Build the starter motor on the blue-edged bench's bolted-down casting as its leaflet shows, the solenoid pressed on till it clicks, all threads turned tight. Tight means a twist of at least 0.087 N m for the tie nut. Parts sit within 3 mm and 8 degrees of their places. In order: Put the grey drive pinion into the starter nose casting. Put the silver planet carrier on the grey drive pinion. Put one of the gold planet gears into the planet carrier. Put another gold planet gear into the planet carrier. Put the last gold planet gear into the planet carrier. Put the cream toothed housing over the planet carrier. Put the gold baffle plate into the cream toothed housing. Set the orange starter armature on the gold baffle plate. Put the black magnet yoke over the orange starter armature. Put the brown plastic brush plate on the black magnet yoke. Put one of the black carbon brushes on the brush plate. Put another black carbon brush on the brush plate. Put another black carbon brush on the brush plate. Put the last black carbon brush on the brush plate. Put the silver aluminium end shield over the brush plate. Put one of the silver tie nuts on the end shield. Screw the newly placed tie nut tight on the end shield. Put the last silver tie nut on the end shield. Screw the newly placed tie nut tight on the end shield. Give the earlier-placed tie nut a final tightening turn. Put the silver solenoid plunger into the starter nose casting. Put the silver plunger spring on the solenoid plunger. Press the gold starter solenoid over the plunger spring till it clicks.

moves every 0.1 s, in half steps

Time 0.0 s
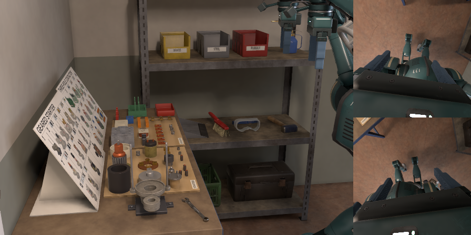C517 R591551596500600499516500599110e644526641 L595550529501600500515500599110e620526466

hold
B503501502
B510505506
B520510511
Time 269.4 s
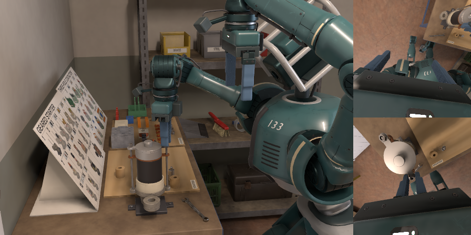C517 R492603512501600500512500599017e500565586 L532550457500600501484499599110e580531410

R500500500500394500500e500498500
R500500500500392500500
R500500500500400500500e496512498
R500502500500436500500
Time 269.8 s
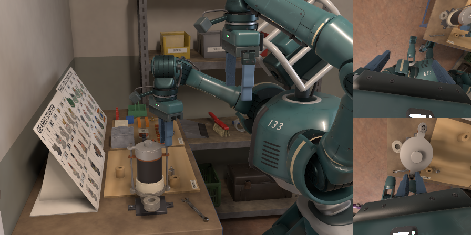C517 R492603512501600500440501580017e499566586 L532550457500600501484499599110e580531410

R500500500500476500500
hold
hold
R500500500500516500490
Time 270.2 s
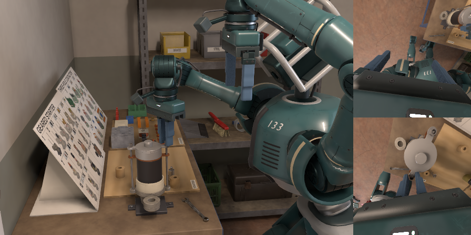C517 R492603513501600500432501573017e499567585 L532550457500600501484499599110e580531410

R500500500500536500500
R500500500500566500500
R500500502500592500500e510478504
R500500502500604500500
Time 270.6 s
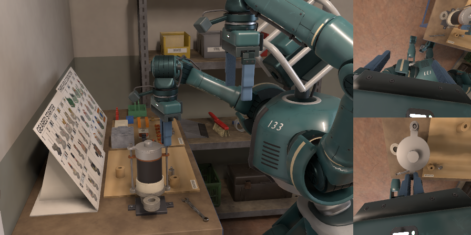C517 R492603512501600500470501596009e500564586 L532550457500600501484500599110e580531410

R500500502500606500497
R500500502502608500500e514472502
R500500502502608500500
R500500500500608500500
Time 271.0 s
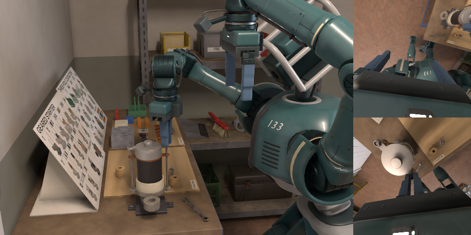C517 R492603512501600500546499589009e503559586 L532550457500600501484499599110e580531410

R500500500500608500500e516474502
R500500500500606500500
R500500500502606500500
R500500500500606500500e518470498
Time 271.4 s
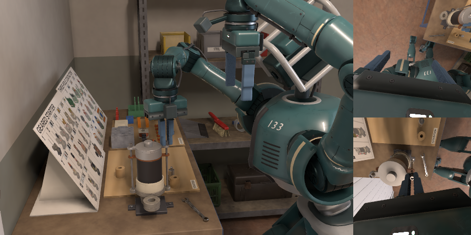C517 R492603512501600500595499530009e506554586 L532550457500600501484499599110e580531410

R500500500500608500500
R500500500500608500500
R500500500502606500500
R500500500502606500500e524468492
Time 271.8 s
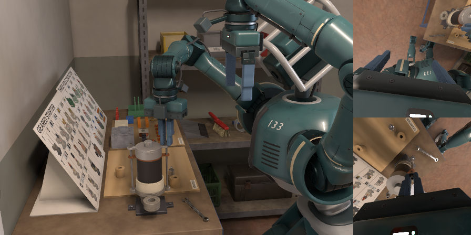C517 R492603512501600500589499454009e510548586 L532550457500600501484500599110e580531410

R500500500502608500500
R500502500500606500500
R500502500500606500500e526468490
R500502500502608500500
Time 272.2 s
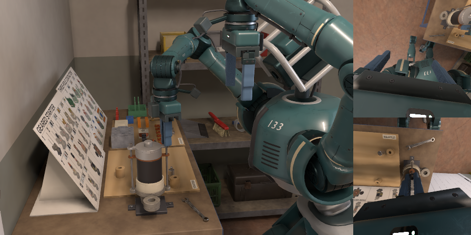C517 R492603512501600499530499405009e515541584 L532550457500600501484500599110e580531410

R500502500502602500500
R500502500502576500500
R500502500502552500500
R500502500500538500500
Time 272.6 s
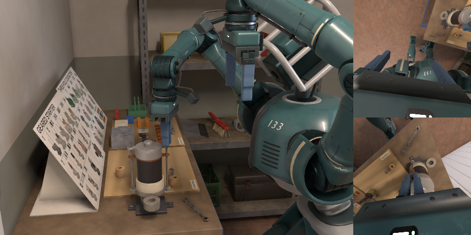C517 R492603512501600500473500404009e520536582 L532550457500600501484500599110e580531410

R500502500500536500500
R502502500500534500500
R502502500502538500500
R502502500502564500500
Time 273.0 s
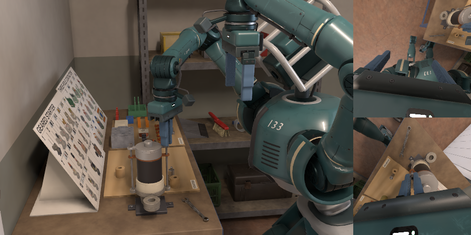C517 R492603512501600500448500415009e522534580 L532550457500600501484500599110e580531410

R502502500502590500500e516484488
R502502500500604500500e506494496
R502502500500598500500
R502502500502564500500
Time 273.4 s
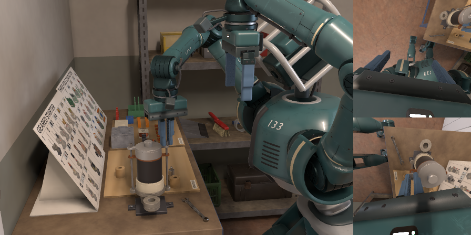C517 R492603512501600499405501468009e525532579 L531550457501600501484500599110e580531410

R502502500502524498500
hold
hold
R502502500500482500508
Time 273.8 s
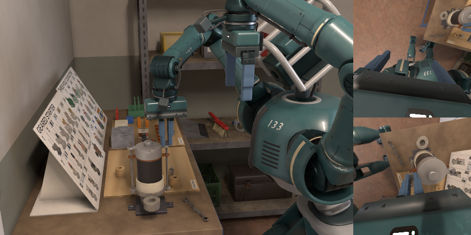C517 R492603512501600500402501479009e525531578 L532550457500600501484499599110e580531410

R502502500500462500500
R500500500500434500500
R498498500500408500500
R498500500498394500500
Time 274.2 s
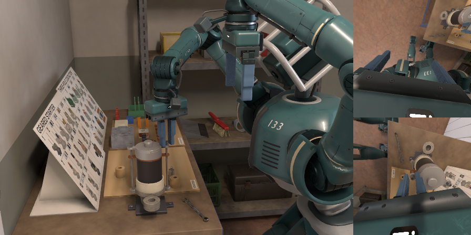C517 R492603512501600500421501439017e521535580 L532550457500600501484499599110e580531410

R500500502498394498500
R500500502500394500500
R498498500500394500500
R500500500500394500500
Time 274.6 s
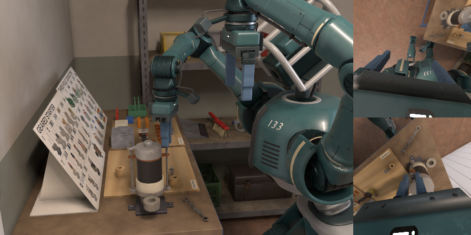C517 R492603513501600500488500401017e514542584 L532550457500600501484499599110e580531410

R500500500500394500500
R500500500500394500500e480526506
R498500500500392500500
R500500500498392500500
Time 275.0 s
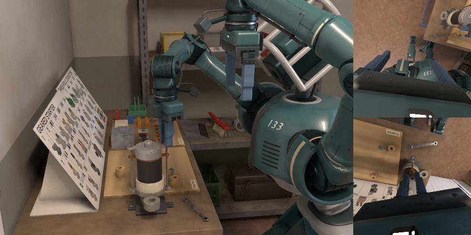C517 R492603513501600500562500421017e510548586 L532550457500600501484499599110e580531410

R500500500500394500500
R500500500500394500500e484524502
R500500498500394500500
R500500500500394500500
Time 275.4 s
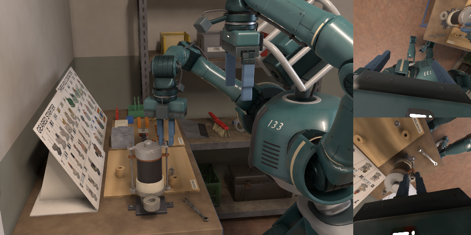C517 R492603512501600500599499487017e506554587 L532550457500600501484499599110e580531410

R500502500500394498500
R500500500500394498500e488524500
R500500500500394500500
R500500500500392500500
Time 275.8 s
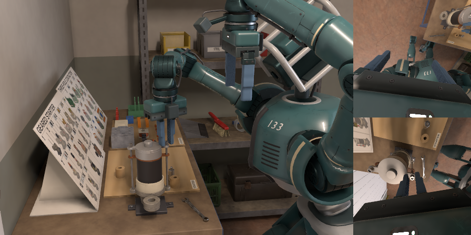C517 R492603512501600500579499561017e503560586 L532550457500600501484499599110e580531410

R500500500500392500500
R500500500500392500500e490520498
R500500500500394500500
R500500500500394500500e496506498
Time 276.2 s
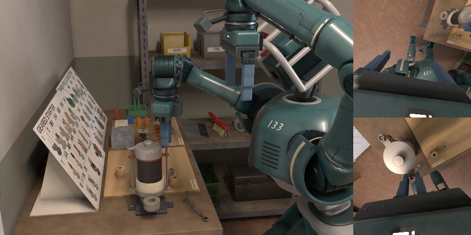C517 R492603513501600500513500599017e500565586 L532550457500600501484499599110e580531410

R498500500500394500500e500498500
R500500500500392500500
R500500500500398500500e502496500
R500500500500438500500
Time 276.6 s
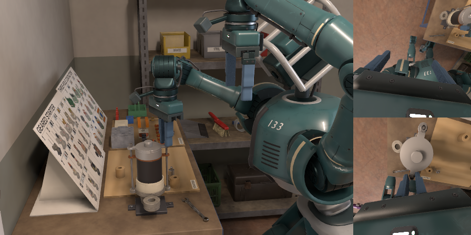C517 R492603512501600500440501580017e500565586 L532550457500600501484500599110e580531410

R500498500500478500500
hold
hold
R500500500500516500490
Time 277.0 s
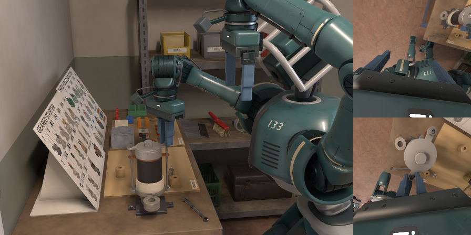C517 R492603512501600500433501574017e500564586 L532550457500600501484499599110e580531410

R500500500500536500500
R500500500500566500500e510480502
R500500502500592500500
R500500502500604500500
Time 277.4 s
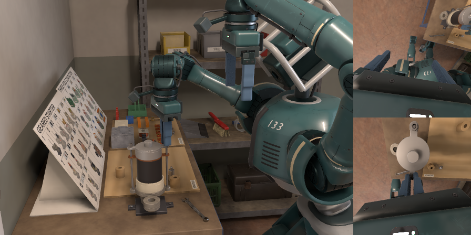C517 R492603512501600500471501596009e502561586 L532550457500600501484499599110e580531410

R500500502502606500497e514474502
R500500502502606500500
R500500500500608500500
R500500500500608500500e516472500
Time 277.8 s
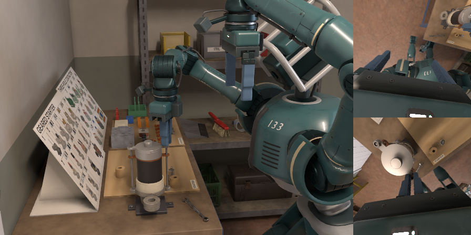C517 R492603512501600500547500588009e505556587 L532550457500600501484499599110e580531410

R500500500502602500500
R500500500502578500500
R500500500500552500500
R500500500500538500500
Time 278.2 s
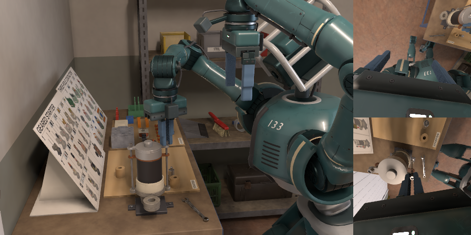C517 R492603512501600500588499548009e507552586 L532550457500600501484500599110e580531410

R500500500500536500500e510486500
R500500500500536500500
R500500500500540500500
R500502500500564500500
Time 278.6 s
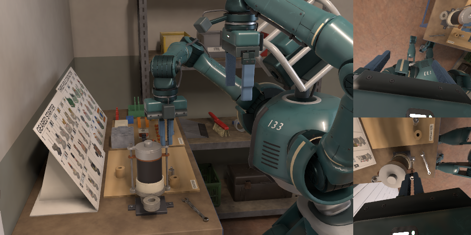C517 R492603512501600500598499522009e509549586 L532550457500600501484499599110e580531410

R500502500500590500500e518474494
R500502500502602500500
R500502500502606500500
R500502500500608500500e524470490
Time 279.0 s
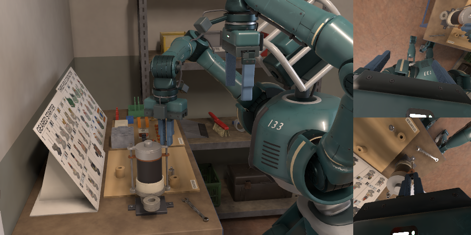C517 R492603513501600500588499453009e513544585 L532550457500600501484500599110e580531410

R500502500500608500500
R500502500502606500500
R500502500502606500500e530468484
R500502500500606500500
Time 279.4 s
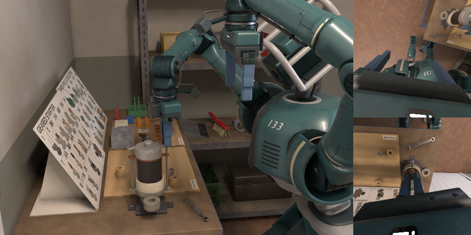C517 R492603512501600500529500404009e519537582 L532550457500600501484500599110e580531410

R500502500500606500500
R500502500502608500500
R500502500502608500500e516486488
R500502500502608500500e504496496
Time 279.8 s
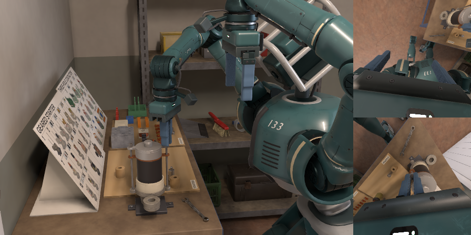C517 R492603512501600500453500412009e524532579 L532550457500600501484499599110e580531410

R500502500502608500500e498502500
R502502502502606500500e498502500
R502502502502598500500e504498498
R502502502502562500500
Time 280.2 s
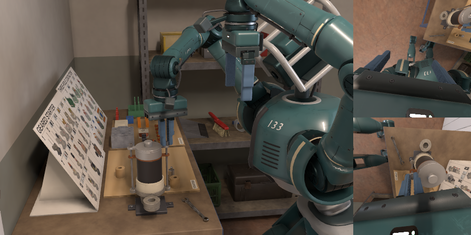C517 R492603512501600500405501469009e524532579 L532550457500600501484499599110e580531410

R502502502502524500500
hold
hold
R500500500500500500500
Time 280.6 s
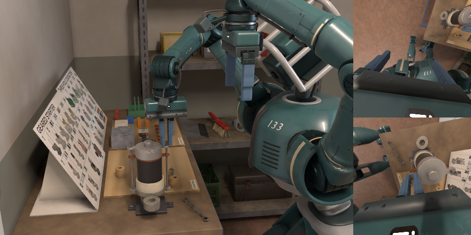C517 R492603512501600500402501480009e525532578 L532550457500600501484499599110e580531410

hold
hold
hold
R502500502500482500508
R502502502500464498500
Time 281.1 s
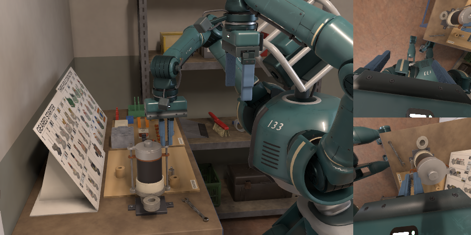C517 R492603512501600500403501476009e524532579 L532550457500600501484499599110e580531410

R502502502500434498500
R498500500500408500500
R498500500498394500500
R500500500498394500500
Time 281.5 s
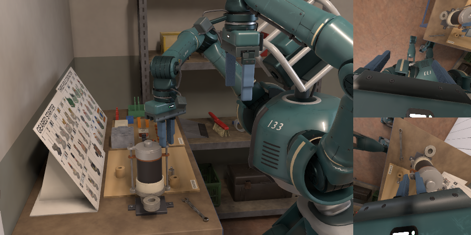C517 R492603513502600500434501425017e519538582 L532550457500600501484499599110e580531410

R500500500500394500500
R500500500500394500500e478526508
R498500500498392500500
R500500500498392500500
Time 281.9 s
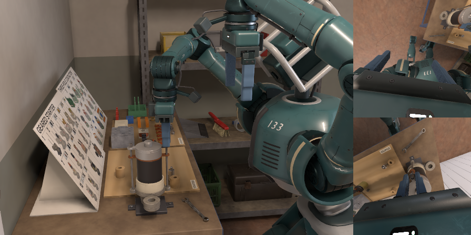C517 R492603512501600500506500400017e513544585 L532550457500600501484499599110e580531410

R500500500500394500500
R500500500500394500500
R500500500500394500500e482524504
R500500500500394500500
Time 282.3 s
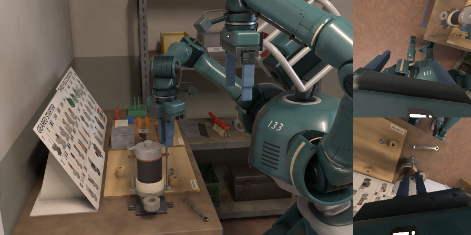C517 R492603513501600500574499433017e508550586 L532550457500600501484500599110e580531410

R500500500500392500500
R500500500498394500500
R500500500498392500500e486524502
R500500500500392500500
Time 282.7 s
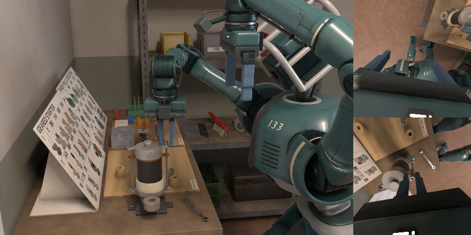C517 R492603513501600500600499506017e505556587 L532550457500600501484500599110e580531410

R500500498500394500500
R498500500500394500500
R498500500500392500500e488522498
R500500500500394500500
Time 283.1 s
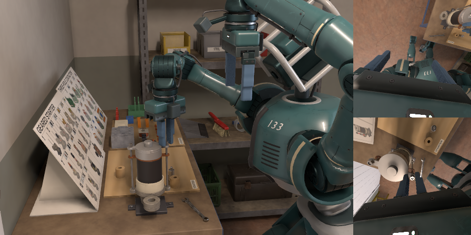C517 R492603513501600500567500575017e502561586 L532550457500600501484499599110e580531410

R502500500500394500500
R500500500500394500500
R500500500502394500500e496506496
R500500500500392500500e502496498
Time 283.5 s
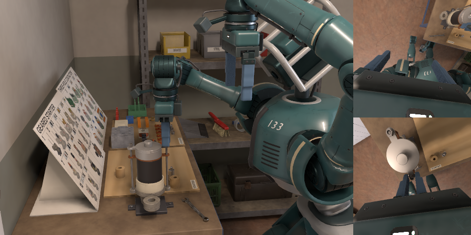C517 R492603512501600500495500600017e500565586 L532550457500600501484500599110e580531410

R500498500500392500500e502498500
R500500500500400500500e502494500
R500500500500436500500
R500500500500476500500
